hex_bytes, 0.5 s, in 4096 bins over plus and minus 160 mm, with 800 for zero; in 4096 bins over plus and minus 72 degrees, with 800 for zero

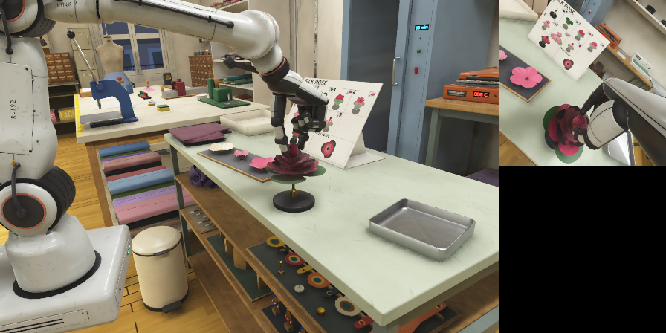R 96 235 791, -3 100 1, 78 1 62, 17, tips 21 39 176, 22 94 178, 9 62 105, -14 57 94, -30 56 85. Base. Camera 398, -2 34 94, 100 6 0

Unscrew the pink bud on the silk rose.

7ED7F680A800800B03E01800800800800800800800800800800800800800800800800800800
